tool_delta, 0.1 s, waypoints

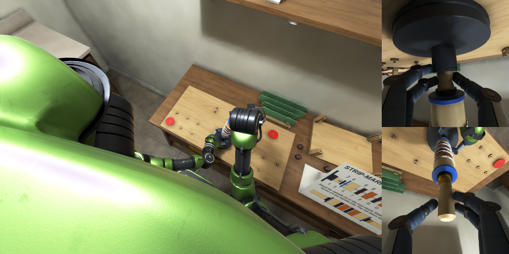R 219 564 311, -5 85 53, -99 0 -10, 26, tips 0 -22 145, 12 20 146, -12 21 147. L 212 849 314, 72 47 51, -49 -17 85, 25, tips 0 19 145, 12 -28 146, -12 -17 145. Base. Camera 931, 0 91 40, 100 0 0

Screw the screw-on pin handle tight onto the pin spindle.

R499498500474499460505t500497500i500503500m500503500 L500500500500500500485t500475488i500522493m500527486 B500500500
